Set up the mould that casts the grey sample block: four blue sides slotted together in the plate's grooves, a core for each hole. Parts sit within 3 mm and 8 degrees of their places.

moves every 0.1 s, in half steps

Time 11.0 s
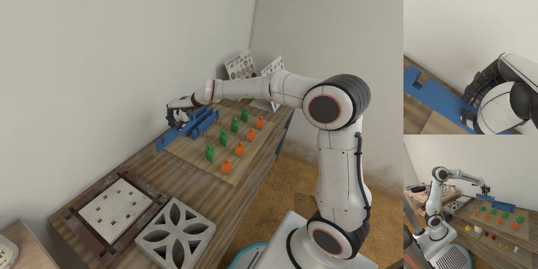C539 R468640438486598510418482555008t521552676i532582678m508581678r486560580l469559573e571551341

R407496410
R404496409t504538484r499502499
R403498408
R404496409
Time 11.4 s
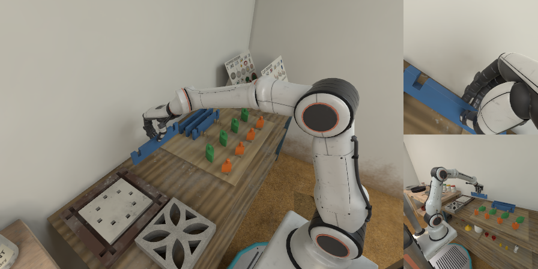C539 R447640418487599510418484555008t521552676i532582678m508581678r485561579l469559572e564552337

R406496409
R406496409500500500500
R405496411
R405496411
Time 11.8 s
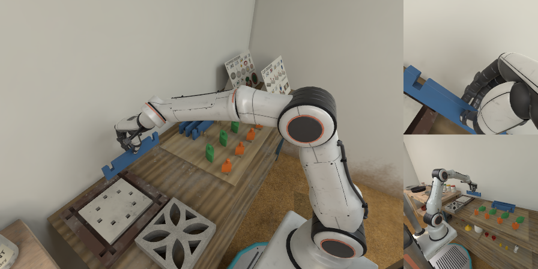C539 R425640398488599510418485556008t521552676i532582678m508581678r485561579l469559572e554556334

R406496409
R408500412
R408506412498500501500
R422530423
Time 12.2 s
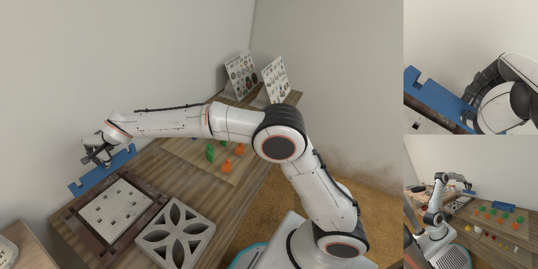C539 R403641378489599509418486556008t521552676i532582678m508581678r485561579l469559572e539564330

R442562445
R470576472
R491564489
R502540499
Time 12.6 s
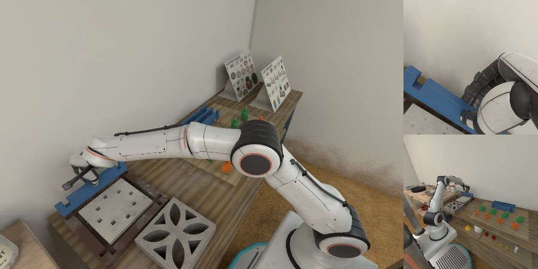C539 R394656370489599509418486556008t521552676i532582678m508581678r485561579l469559572e531572328

hold
R505500502
hold
hold
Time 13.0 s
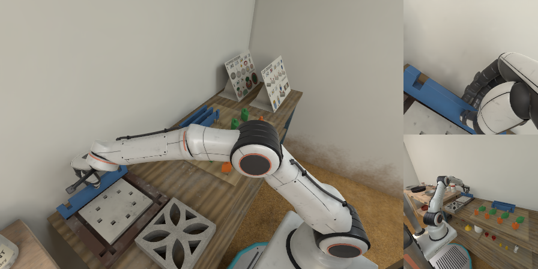C539 R394658370488599509418485556008t521552676i532582678m508581678r485561579l469559572e531572328

hold
Rt503538483i498481493m500482491
R504496505
hold
R503496503
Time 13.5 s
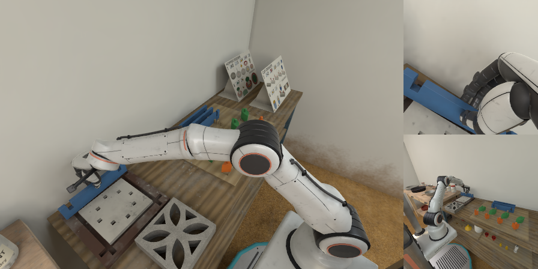C539 R395658371488599509418485556008t521551676i534581678m509581678r485561579l469559572e531572328

hold
hold
R498502505498504496500
R495508509495508494500
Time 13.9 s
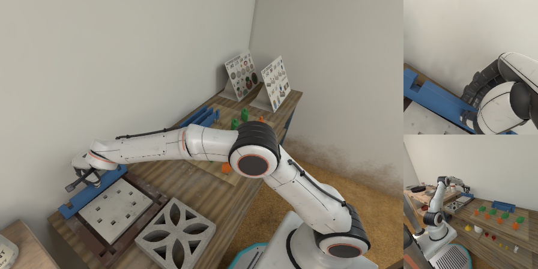C539 R394659371490599508419487558008t521551676i534581678m509581678r485561579l469559572e530573329

R498508505
R503500501500502500500
hold
hold
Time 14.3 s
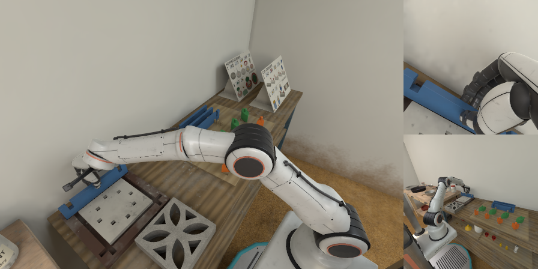C539 R394660372491599507420489559008t521551676i534581678m509581678r485561579l469559572e528575329

R502506499
R502514499
R502518499
R503514501
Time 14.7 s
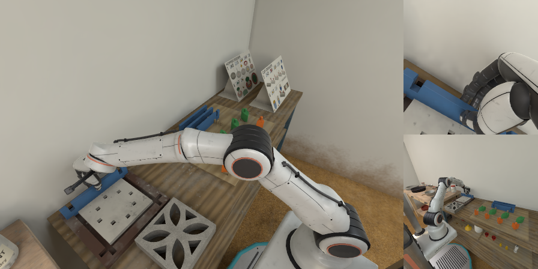C539 R394663372491599507420488559008t521551676i534581678m509581678r485561579l469559572e527575329

R503508501
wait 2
R504500498t502520493i498491497m499490496
Rt500499500i500499500m500499500
Ri500501500m500501500
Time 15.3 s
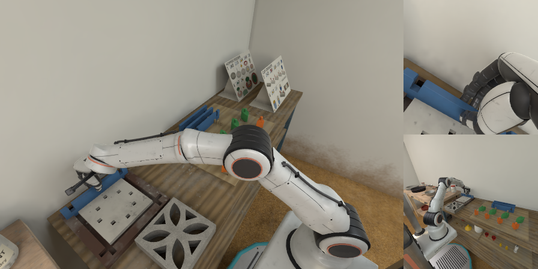C539 R394664372491599507420488559010t521550676i534581678m509582678r485561579l469559572e527576329

R503502501t500499500i500502500m500502500
Rt500499500i500503500m500502500
Rt500498500i500503500m500502500
Rt500494500i500506500m500506500r500498505l501498503
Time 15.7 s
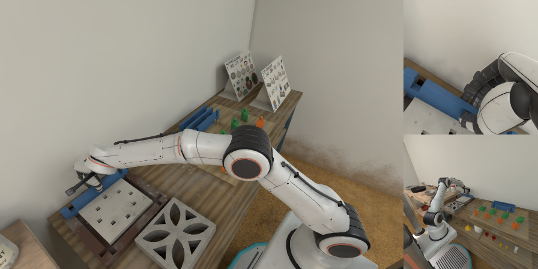C539 R394664372491599507420489559015t520548676i535584678m509584678r485561579l469559572e527576329

Rt501495500i499505500l500498504
Rt501497500r500497510l501497508
Rr500499506l500499505
R502482499r500500505
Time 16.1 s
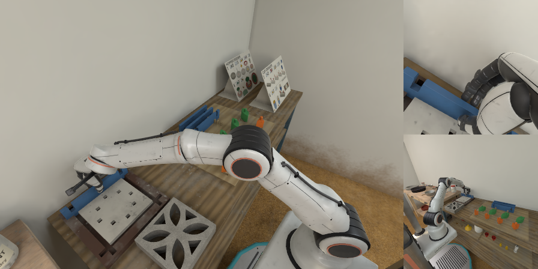C539 R394664372491599507420488559025t521543676i534589678m509590678r486558588l469556580e527576329

R502456499r500500503l501500502
R514432511r500500503l501500502
R532420532r500500503l501500502
R556432556r500499502l500500502
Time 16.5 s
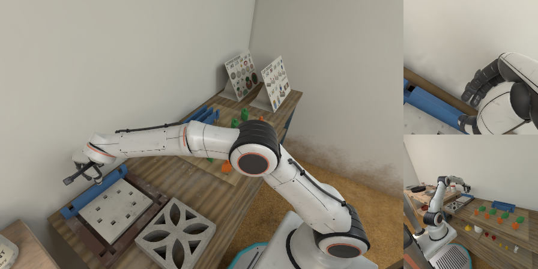C539 R397652375491599508420488559025t521543676i534589678m509590678r486558592l469556582e532571330

R578464577r500499502
R592490592500500500500l501499502
R595496598501500502500
R595498598
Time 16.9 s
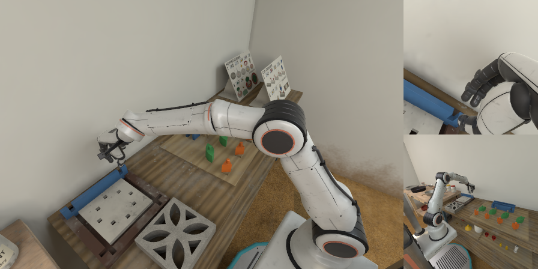C539 R415647394490599508420487559025t521543676i534589678m509590678r486557594l470555584e545561335

R593498594500498500500
R596500597500498500500
R594498596
R595498598500500500500
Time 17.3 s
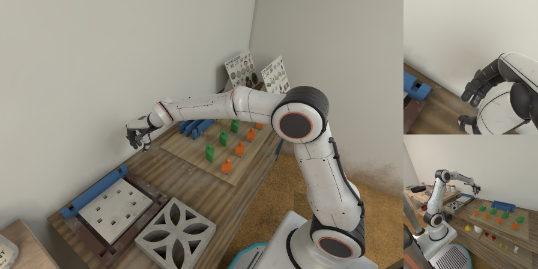C539 R436648415489599508420486558025t521543676i534589678m509590678r486557594l470555585e555557340

R594498596501500502500
R596498595
R593498594502498499500
R594498596503498501500
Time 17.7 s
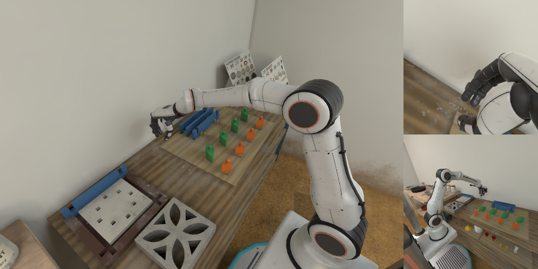C539 R456647436487599509419485557025t521543676i534589678m509590678r486557594l470555585e563555346

R594498596
R594498596
R593498594503498501500
R594500596
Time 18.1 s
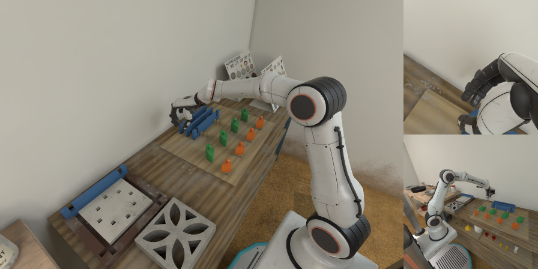C539 R477647457486599509419483556025t521543676i534589678m509590678r486557594l470555585e569557354

R594498596
R594500596501500502500
R593500594
R589508591503500501500
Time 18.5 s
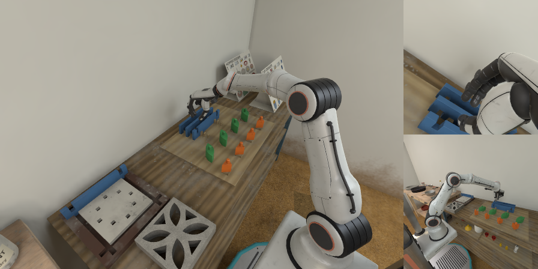C539 R498648479485598510419482555025t521543676i534589678m509590678r486557594l470555585e574562365

R579522583
R558538561
R528548527
R505540502
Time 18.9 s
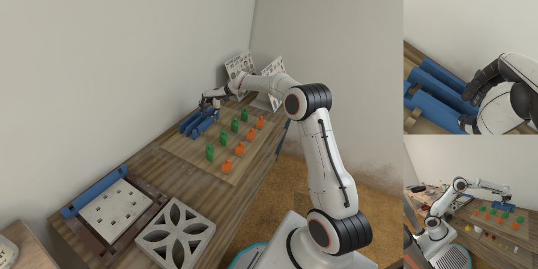C539 R510655492484598510418482555025t521543676i534589678m509590678r486557594l470555585e577570375

R498520495
hold
hold
R501496497
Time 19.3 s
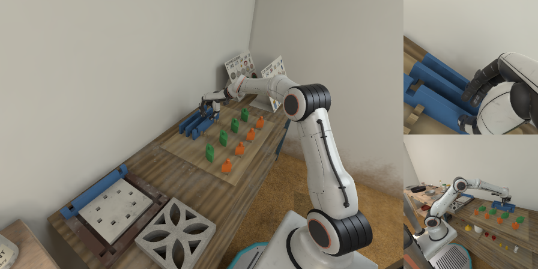C539 R510658492485598510419481555025t521543676i534589678m509590678r486557594l470555585e577570375

hold
hold
R499498494
hold
hold
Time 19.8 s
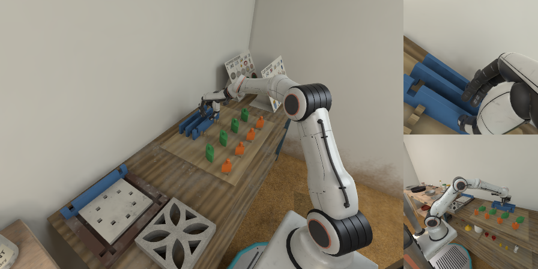C539 R510658491485598511419481555025t521543676i534589678m509590678r486557594l470555585e577570375

hold
R499512498
R499526498
R501530497
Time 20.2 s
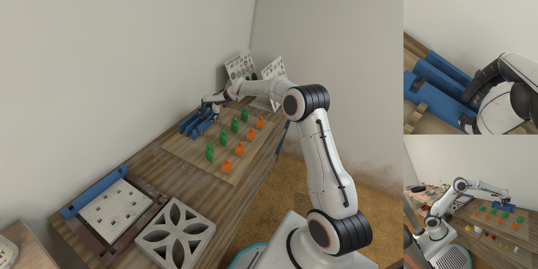C539 R510662491485598510419482555025t521543676i534589678m509590678r486557594l470555585e576571376

R502522499
R502510499
hold
R501498497
hold
Rt500502500i500497500m500496500
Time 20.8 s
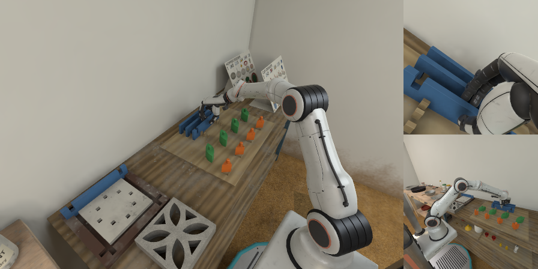C539 R510665491485598510419481555025t521543676i534589678m509590678r486557594l470555585e576571377

Rt500505500i500495500m500494500
Ri500495500m500494500
Rt500504500i500495500m500494499
Rt500504500i500495500m500494499
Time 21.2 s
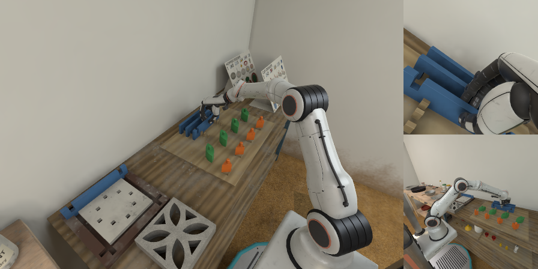C539 R510665491485598511419481555014t521548676i534584678m509584678r486557594l470555585e576571377

Rt500504500i500494500m500499500
Rt500506498i499497498m499497498
Rt502521493i498490496m499490495r500500496l500501497
Rt504534486i496484493m499483492l501500496
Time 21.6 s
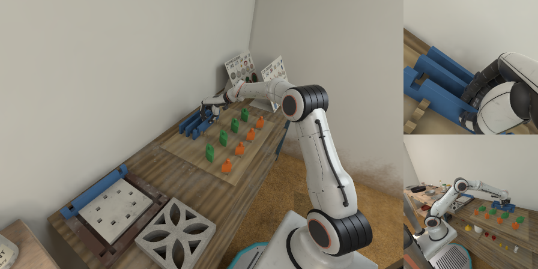C539 R510665491485598510419481555010t521550676i534582678m509582678r486557593l470556584e576571377

Rt505538483i496481492m499481491r500500496l501501496
R499492498t505538483i496481492r500500496l501501496
R499470498m498481491r500500496
R499440498r500501496l501501497
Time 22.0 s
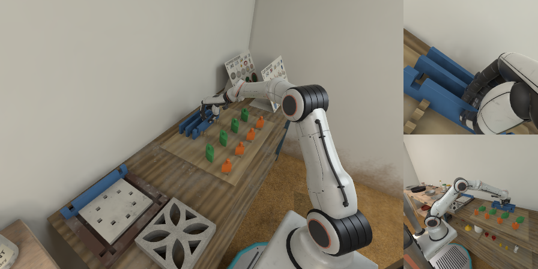C539 R510663491485598510419482555008t521551676i532581678m510581678r486557588l470557579e576571376

R498410490r500501496l500501497
R490394474
R475410439t504537484r500501496l500501497
R457440405
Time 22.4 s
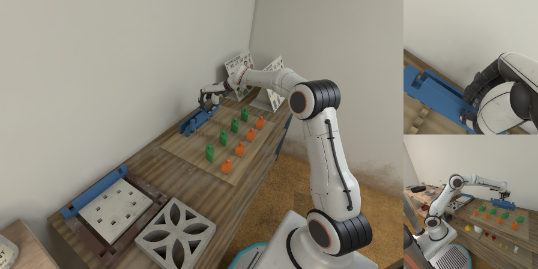C539 R507643485484598511419481555008t521551676i532581678m509581678r486558583l469558575e577563367

R446470384r500501497l500501497
R446490380
R445500378497500497500r499502498
R446498380
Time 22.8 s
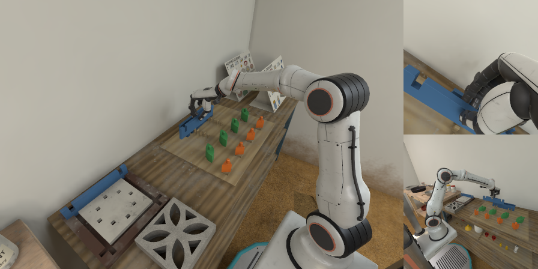C539 R495640460485598511419481556008t521551676i532581678m509581678r486559580l469559572e577552349

R446498380
R448498379
R447498377497500497500
R446498380
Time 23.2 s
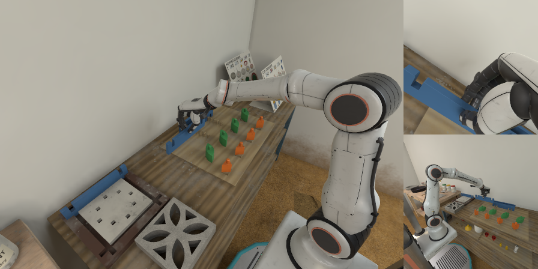C539 R482640433486598510419483557008t521551676i532581678m509581678r485560580l469559572e580547334

R447498382
R447498382
R447496383497500499500
R448496385
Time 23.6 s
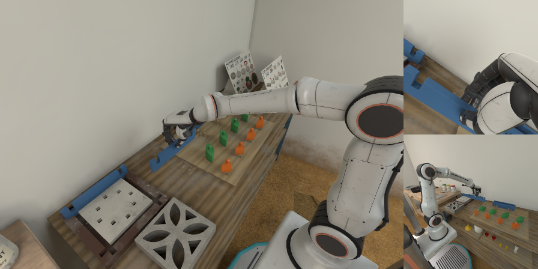C539 R470640407487599510419484557008t521551676i532581678m509581678r485560580l469559572e583545324

R448496385497500499500
R451498386
R448498385497500499500
R447498383
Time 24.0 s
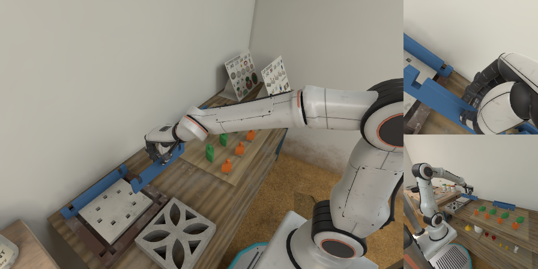C539 R458640382488599510419485557008t521551676i532581678m509581678r485560580l469559572e583544319

R447498382497502499500
R447498382
R447504383496500500500
R448516385
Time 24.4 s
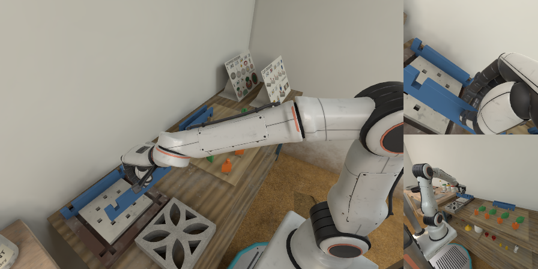C539 R445640356489599509420486558008t521551676i532581678m509581678r485560580l469559572e578545317

R459542409
R475570439
R489574470
R499560492
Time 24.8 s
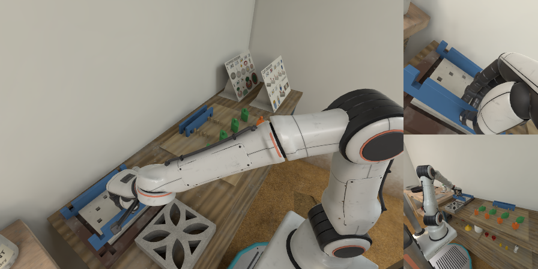C539 R438653341490599509420487558008t521551676i532581678m509581678r485560580l469559572e568547316

R503534501498500501500
R505510502
hold
hold
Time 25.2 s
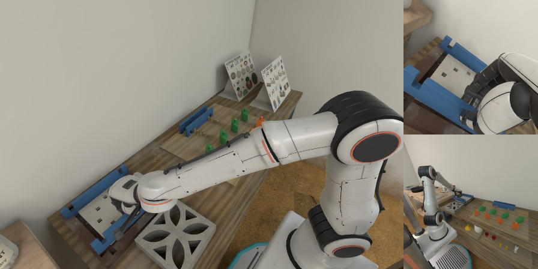C539 R438658340489599508420487558008t521551676i532581678m509581678r485560580l469559572e566548316

hold
hold
R503498503
R504498505
hold
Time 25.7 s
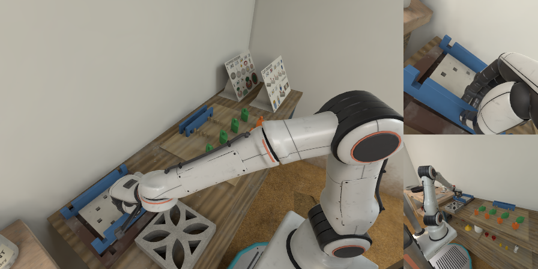C539 R439658341490599508420487558008t521551676i532581678m509581678r485560580l469559572e566548316

Rt503537484i498481493r500501499
hold
hold
R500504500499496498500
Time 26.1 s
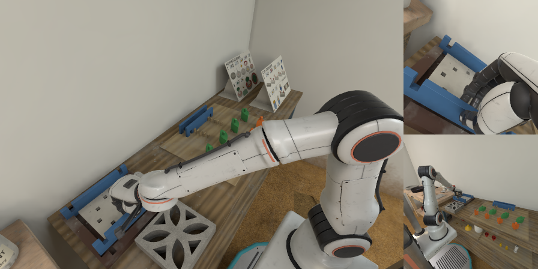C539 R438658341490599508420487558008t521551676i534581678m510581678r486561579l469559572e566548316

R498508501499494498500
hold
R503498501500498500500
hold
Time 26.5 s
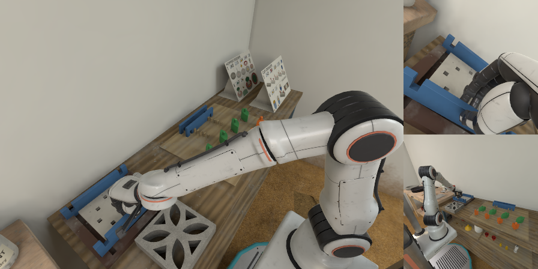C539 R438659341491599507418488556008t521551676i534581678m510581678r486561579l469559572e565548316

hold
R503498501500504500500
R503498501498506501500
R503498501498504501500
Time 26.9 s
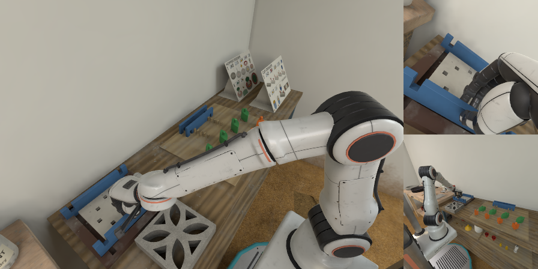C539 R438660341490599507419488558008t521551676i534581678m510581678r486561579l469559572e565548316

R503498501500502500500
hold
hold
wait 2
R504498498
